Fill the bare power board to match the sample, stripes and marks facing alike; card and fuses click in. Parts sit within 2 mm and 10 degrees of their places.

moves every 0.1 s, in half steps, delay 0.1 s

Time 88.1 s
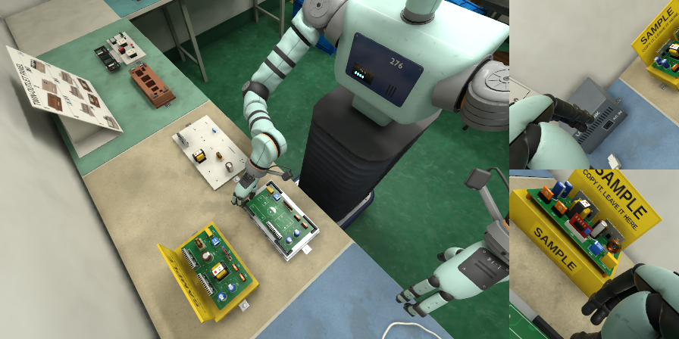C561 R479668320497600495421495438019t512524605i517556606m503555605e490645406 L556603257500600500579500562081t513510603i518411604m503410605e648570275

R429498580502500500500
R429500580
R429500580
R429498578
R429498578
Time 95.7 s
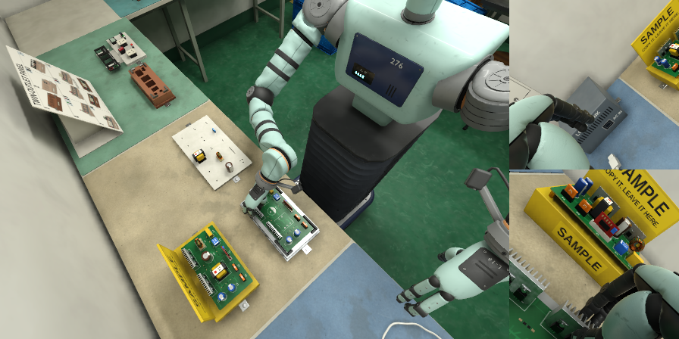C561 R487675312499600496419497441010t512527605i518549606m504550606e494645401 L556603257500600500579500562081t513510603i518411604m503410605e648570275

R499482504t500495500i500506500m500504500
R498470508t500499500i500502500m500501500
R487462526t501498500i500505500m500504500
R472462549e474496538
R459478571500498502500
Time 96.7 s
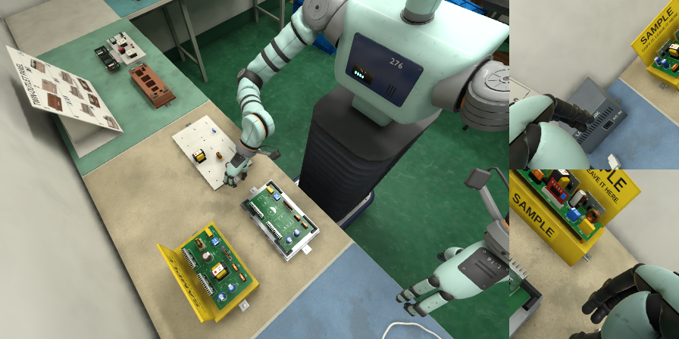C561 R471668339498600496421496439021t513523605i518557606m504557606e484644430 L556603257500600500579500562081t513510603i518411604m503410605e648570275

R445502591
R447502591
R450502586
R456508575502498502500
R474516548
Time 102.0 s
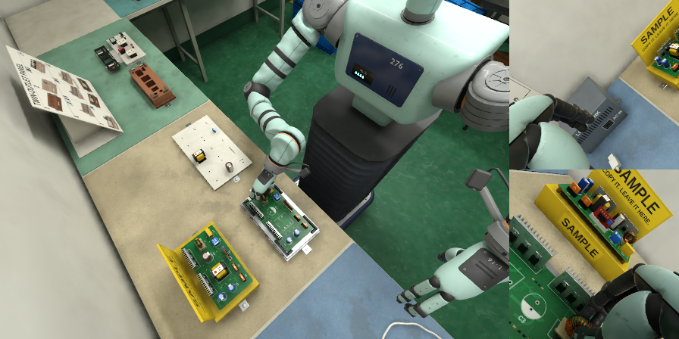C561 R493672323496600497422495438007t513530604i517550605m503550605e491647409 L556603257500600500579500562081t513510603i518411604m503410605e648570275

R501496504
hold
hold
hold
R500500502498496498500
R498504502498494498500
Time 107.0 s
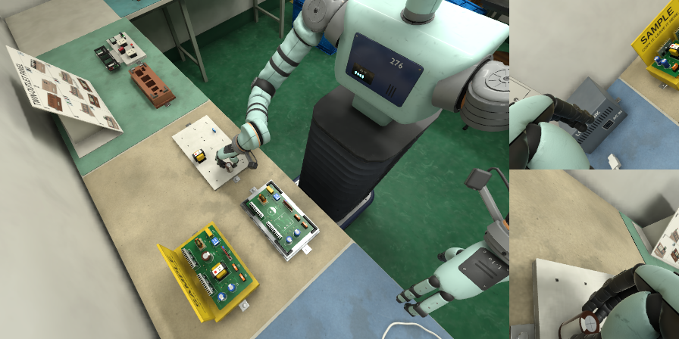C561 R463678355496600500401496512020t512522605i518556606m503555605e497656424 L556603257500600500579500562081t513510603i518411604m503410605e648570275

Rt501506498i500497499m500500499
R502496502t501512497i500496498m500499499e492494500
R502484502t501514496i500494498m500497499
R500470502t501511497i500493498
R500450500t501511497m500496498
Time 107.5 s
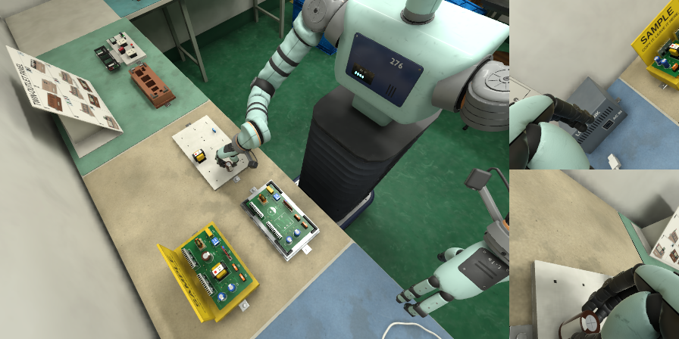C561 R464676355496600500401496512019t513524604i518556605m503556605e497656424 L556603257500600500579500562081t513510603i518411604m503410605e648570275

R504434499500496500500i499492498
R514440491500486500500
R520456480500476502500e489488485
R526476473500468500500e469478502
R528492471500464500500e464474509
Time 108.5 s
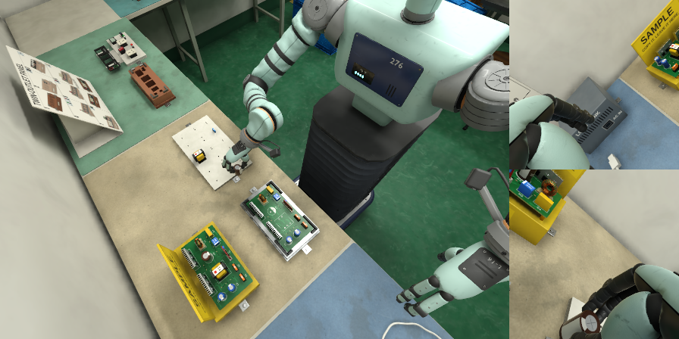C561 R475662342495600499407495464018t513524604i517555605m503555605e490649420 L556603257500600500579500562081t513510603i518411604m503410605e648570275

R528496471498464498500
R526498471498464498500
R528498471500464500500
R530496471498464500500
R528498471498464498500
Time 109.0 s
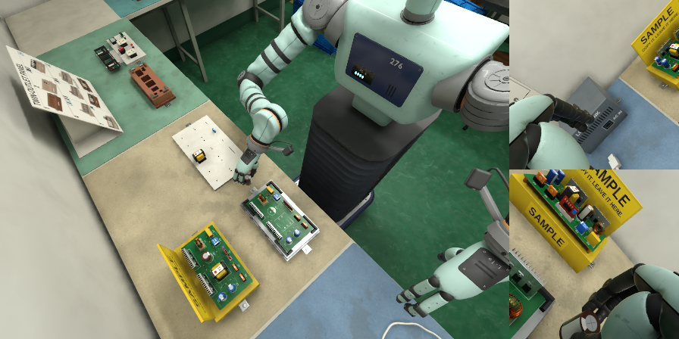C561 R483662333496600498425495434018t513524604i517555605m503555605e486645419 L556603257500600500579500562081t513510603i518411604m503410605e648570275

R528498471498464498500
R528498471498464500500
R528496471500464500500
R528496471500464500500
R528498471498466498500
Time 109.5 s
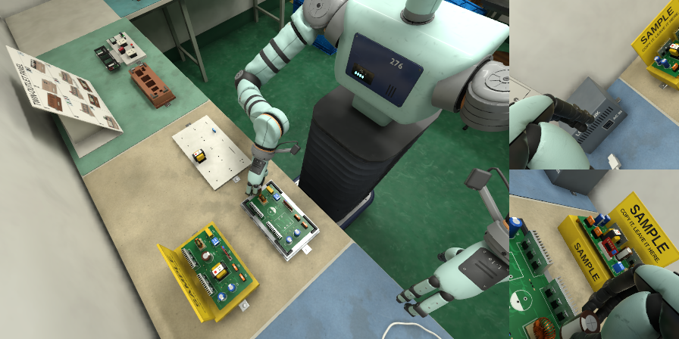C561 R491663323497600497454496411018t513524604i517555605m503555605e484641415 L556603257500600500579500562081t513510603i518411604m503410605e648570275

R528496471498466498500
R528498471498464500500
R526502471498466500500
R523522478500472500500
R515540487500480500500
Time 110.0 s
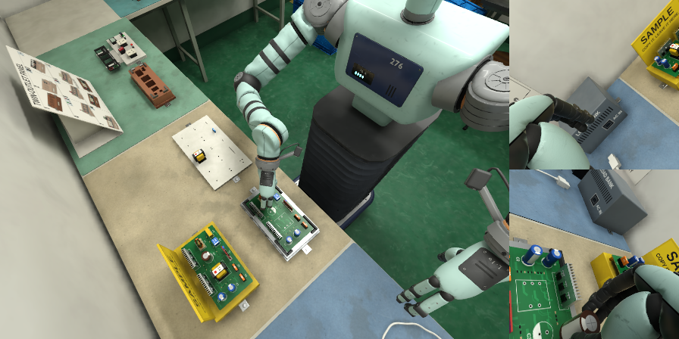C561 R498664315499600496482496402018t513524604i517555605m503555604e484639410 L556603257500600500579500562081t513510603i518411604m503410605e648570275

R507540495
R504528501498498500500
R501514504
hold
hold
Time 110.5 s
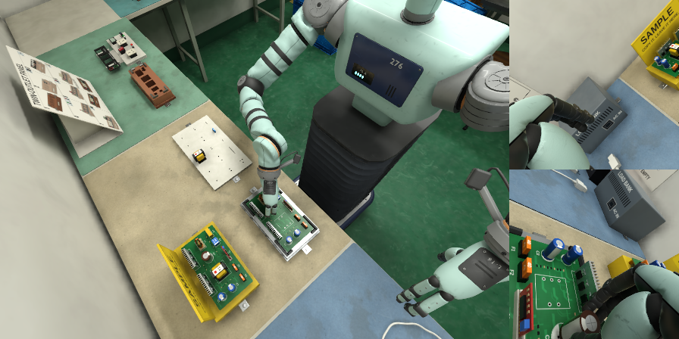C561 R500672314499600496489496401018t513524604i517555605m503555604e486642410 L556603257500600500579500562081t513510603i518411604m503410605e648570275

hold
R502500502499500496500
R502502502499500494500
R499504504499500496500
R499506504
R500506502
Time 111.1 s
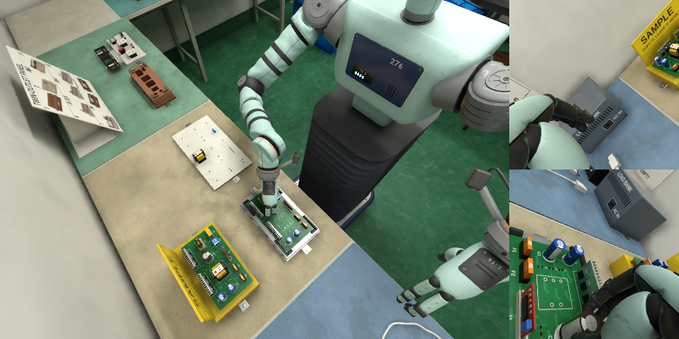C561 R500673314502600495489496401018t513524604i517555605m503555604e486643411 L556603257500600500579500562081t513510603i518411604m503410605e648570275

R502504502
hold
hold
R500498502t500508498i500494498m501498500
R500500502t500503500i500498500m500499500
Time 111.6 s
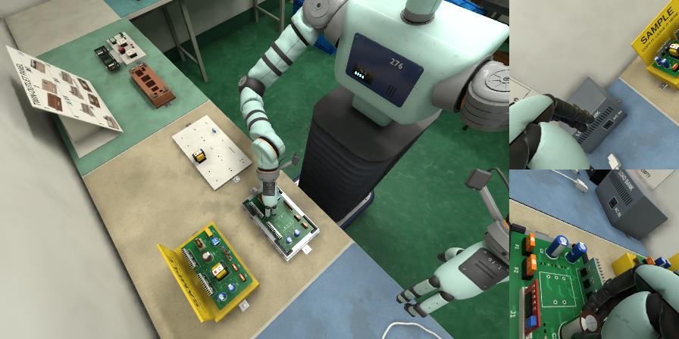C561 R500675314502600495489496401018t513524604i517555605m503555604e487643411 L556603257500600500579500562081t513510603i518411604m503410605e648570275

Rt500499500i500501500m500501500
Rt500499500i500502500
Rt500498500i500502500m500502500
R500496502t500498500i500503500m500503500
R502484502t500497500i500503500m500504500
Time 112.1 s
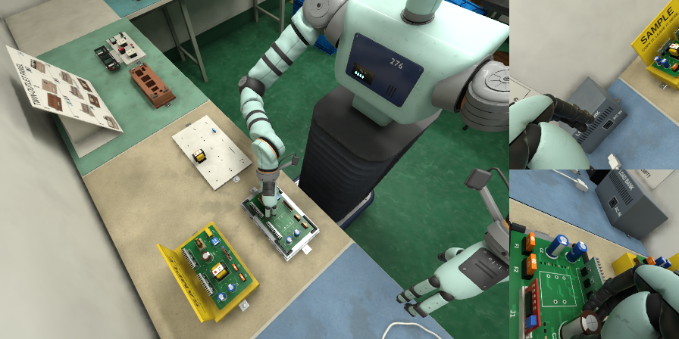C561 R500675314502600495489496401022t512522604i518557605m503556605e487643411 L556603257500600500579500562081t513510603i518411604m503410605e648570275

R499472506m500502500
R482462519500506500500t500497500i500502500m500502500
R462460535500512500500i500502500m500502500
R441476551500520500500t501492500i500507500m500508500
R428492563500526500500t501490500i500509500m500510500
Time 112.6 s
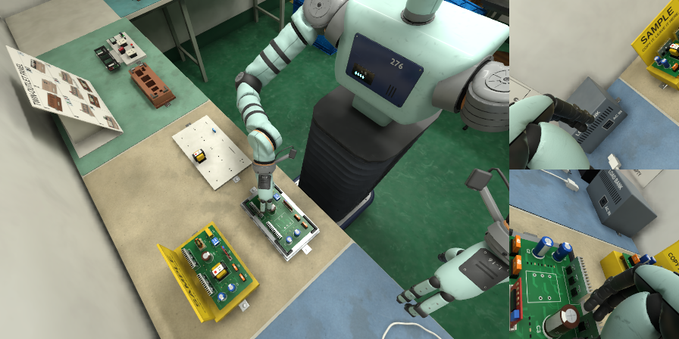C561 R496668318502600495484495401029t512518604i518561605m503560605e484640414 L556603257500600500579500562081t513510603i518411604m503410605e648570275

R423498566502526502500
R423500566502526502500t500495500
R423500566500528500500
R423498566500528500500
R423498566502526502500
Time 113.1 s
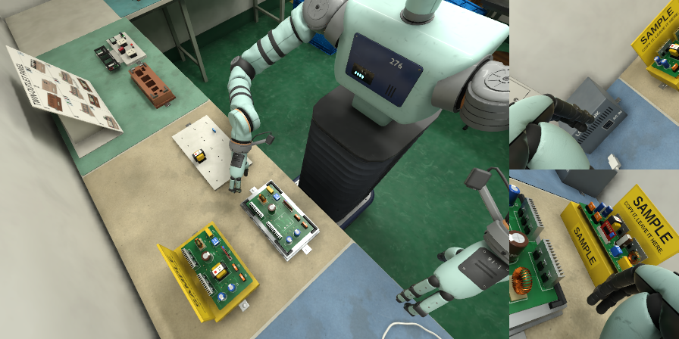C561 R474668335500600495460495409048t513509604i518570605m503570605e480639432 L556603257500600500579500562081t513510603i518411604m503410605e648570275

R423500566502526502500
R423500566502528502500
R423498566502528502500
R423498566502526500500
R424500564502526500500
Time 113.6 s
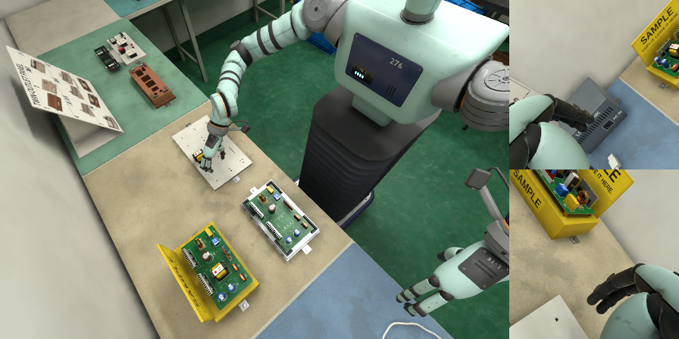C561 R453668354498600496437495422049t513509605i518570605m503570605e479635447 L556603257500600500579500562081t513510603i518411604m503410605e648570275

R429502561500526502500
R438506555500522502500
R463514533502514502500
R487518514
R499512504
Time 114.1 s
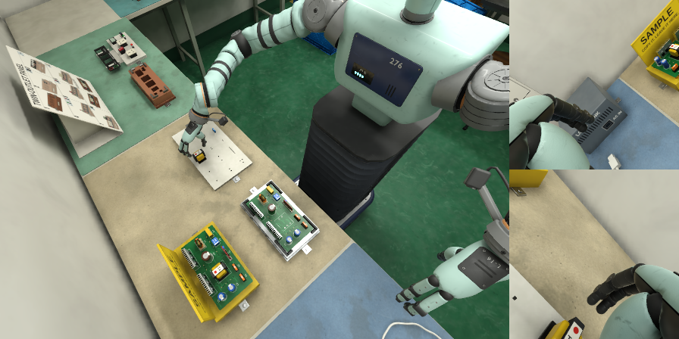C561 R435670368497600497423496437049t513509605i518570605m503570605e480632455 L556603257500600500579500562081t513510603i518411604m503410605e648570275

hold
hold
hold
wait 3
R502498498
hold
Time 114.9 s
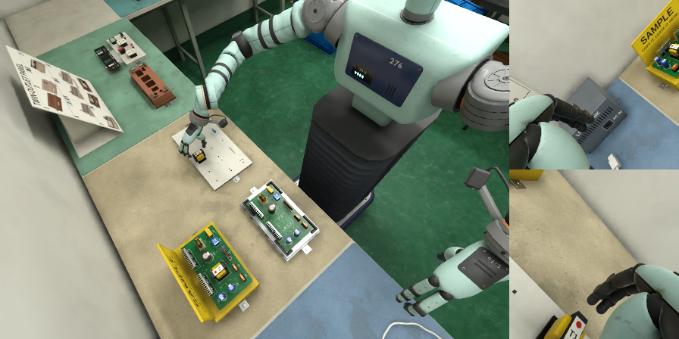C561 R435672369496600497422496437049t513508605i518570605m503570605e480633455 L556603257500600500579500562081t513510603i518411604m503410605e648570275

hold
hold
R501506504500502500500
R501514506t500504500i500497500m501498500
R499518504t500506500i500495500m501495500
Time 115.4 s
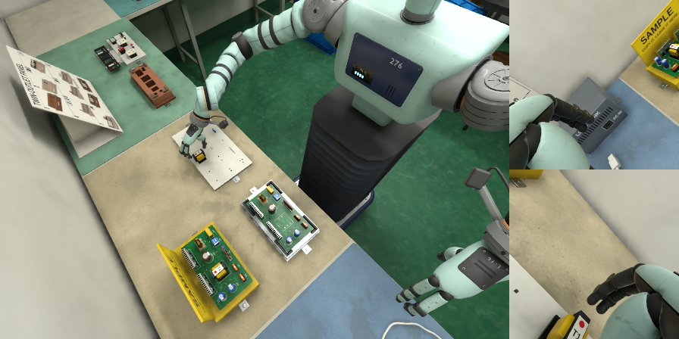C561 R435674369497600498422496438049t513509605i518570605m503570605e480633455 L556603257500600500579500562081t513510603i518411604m503410605e648570275

R502518502t500506500i500495500
R502510502t500505500i500495500m500496500
Rt500499500i500499500m500496500
Rm500498501
Rt500504499i500497499m499500500
Rt500510499i500495500m500499500
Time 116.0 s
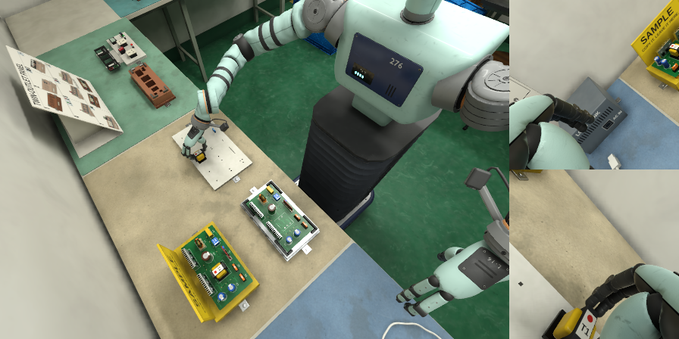C561 R435677369496600498422496438041t513512605i518565605m504565605e481635455 L556603257500600500579500562081t513510603i518411604m503410605e648570275

R502496500t501513498i500493499m500498499
R502486500m500497499
R502470500t501512498i500491499m500495499
R502448500
R504432499
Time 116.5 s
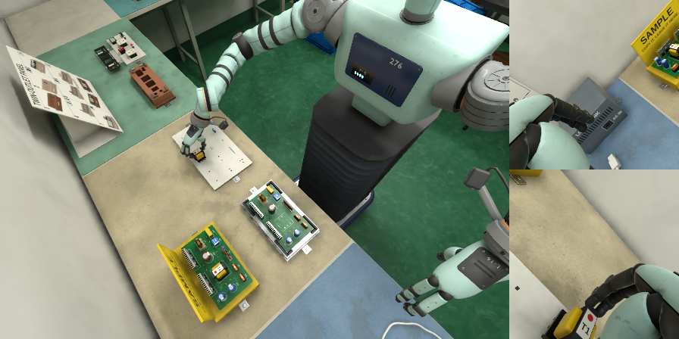C561 R435673369497600498422496438037t513514604i518564605m503565605e481634455 L556603257500600500579500562081t513510603i518411604m503410605e648570275

R522436484m500496499
R541450468
R559470451
R571488439
R576496436
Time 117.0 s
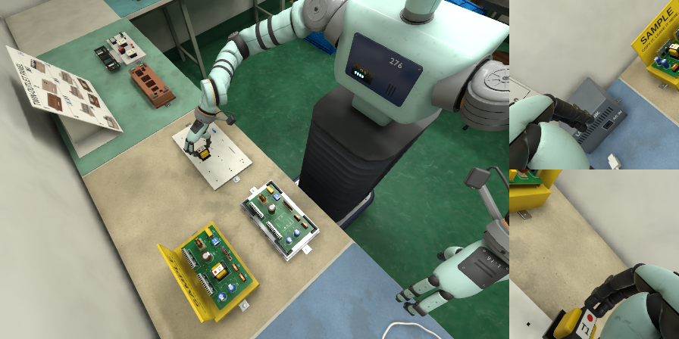C561 R445661360496600498422495438037t513514604i518564606m503565605e477630450 L556603257500600500579500562081t513510603i518411604m503410605e648570275

R576496438498500498500
R576496438
R576496438
R578496438
R576496438
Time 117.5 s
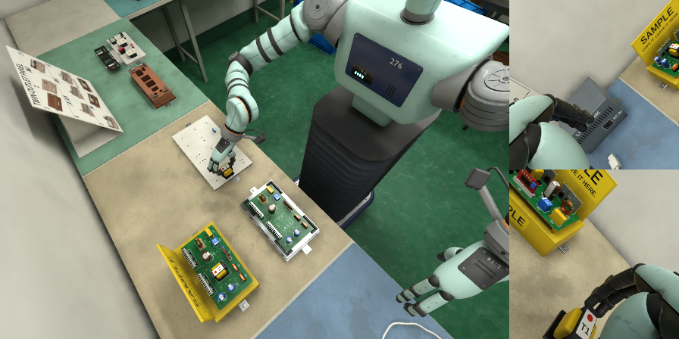C561 R466661342497600497422496438037t513514604i518564606m503565605e478637432 L556603257500600500579500562081t513510603i518411604m503410605e648570275

R576496438
R576496438
R576496438
R576496438
R575496440e538498424
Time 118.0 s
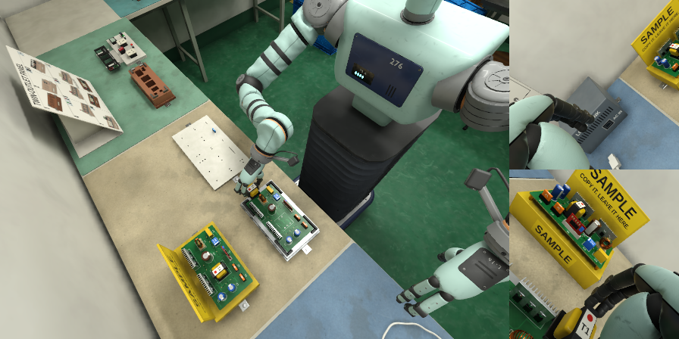C561 R487661323497600497422496438037t513514604i518564606m503565605e485641410 L556603257500600500579500562081t513510603i518411604m503410605e648570275

R575496440e539494426
R573498441e542494431
R568504446e543492439
R548522463
R526540483
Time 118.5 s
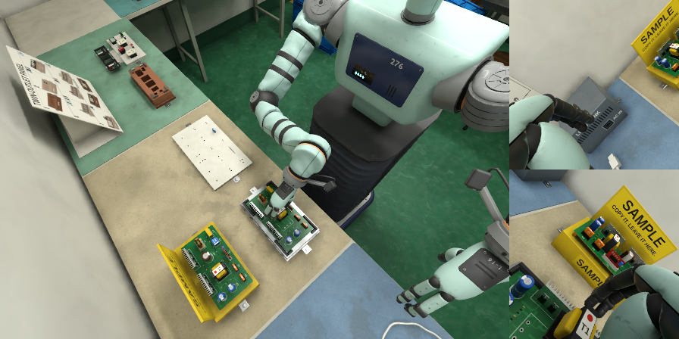C561 R507663306497600497422496438037t513514604i518564606m503565605e497640390 L556603257500600500579500562081t513510603i518411604m503410605e648570275

R509540496
R502528502
R499514504
hold
hold
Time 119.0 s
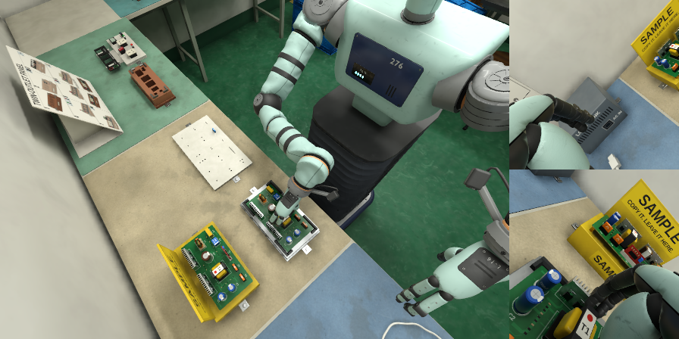C561 R508671304497600497422496438037t513514604i518564606m503565605e500642389 L556603257500600500579500562081t513510603i518411604m503410605e648570275

hold
hold
hold
R499496504
R499496506
hold
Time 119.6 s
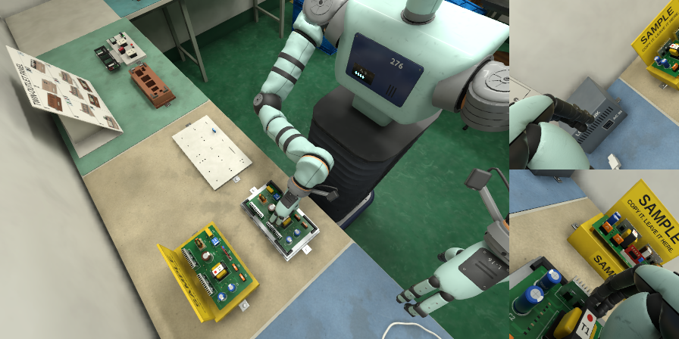C561 R508671304497600497422496438037t513514604i518564606m503565605e500642389 L556603257500600500579500562081t513510603i518411604m503410605e648570275

hold
R502496502
hold
R502496502498502500500
R499498504496502497500
R499502504
R501506504498500500500
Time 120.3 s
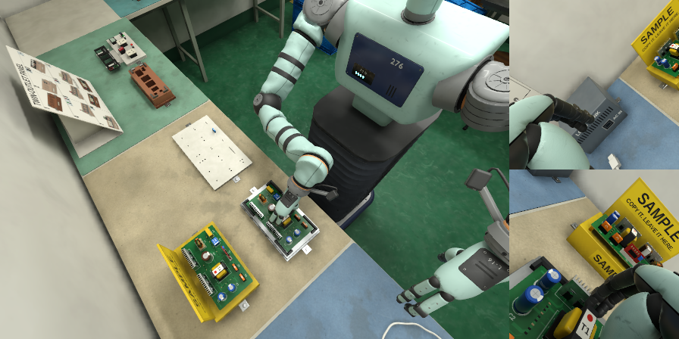C561 R508671305498600495421496439037t513514604i518564606m503565605e500642390 L556603257500600500579500562081t513510603i518411604m503410605e648570275

R501506504
R500504502t502512498i498491498m501496499
R500502502
hold
hold
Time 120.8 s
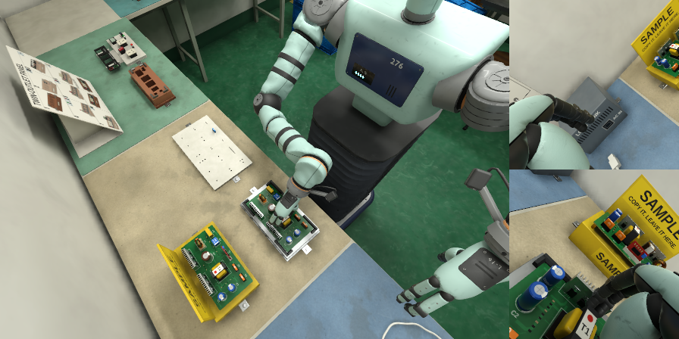C561 R508673305498600495421496439037t513514604i517564605m504564605e500643390 L556603257500600500579500562081t513510603i518411604m503410605e648570275

R499500504t501509499i500494499m500497499
Rt500503500i500498500m500499500
Rt500499500i500501500m500501500
Rt500499500i500501500m500502500
R502500502t500498500i500502500m500502500
R502496502t500498500i500502500m500503500
R502484502t500498500i500502500m500502500
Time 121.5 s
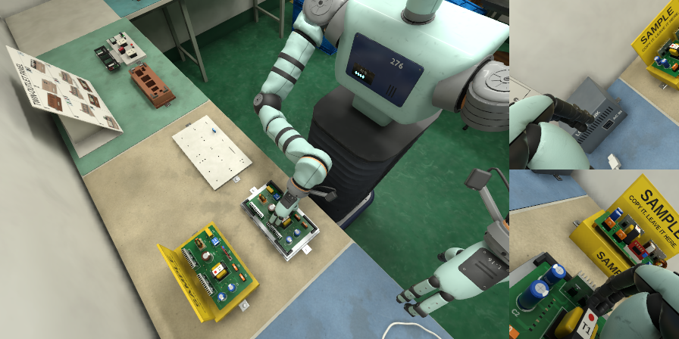C561 R508674305498600495421496439042t513512604i517566605m504566605e500643391 L556603257500600500579500562081t513510603i518411604m503410605e648570275

R499468504i500502500e495490493
R496448509e491486494
R490434518t500498500i501503500m500502500e490488498
R475444544t499493500i501508500m500508500e479500522
R459460569e470512549
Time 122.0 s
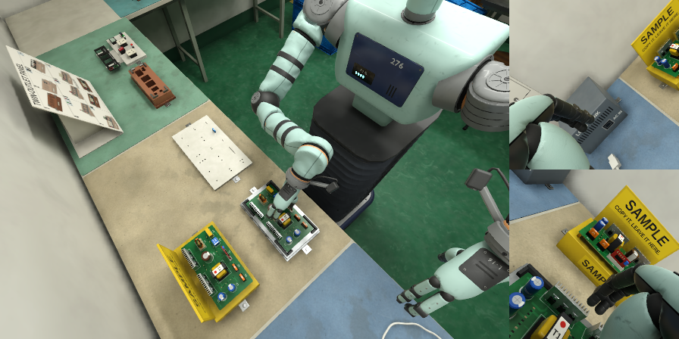C561 R507662308498600495421495438047t513509604i517569605m504569605e498641390 L556603257500600500579500562081t513510603i518411604m503410605e648570275

R450472584502500500500e465514562
R448478587e466510569
R447478589504500503500t500499500e467508573
R447478589e469502575
R448480587e470496580
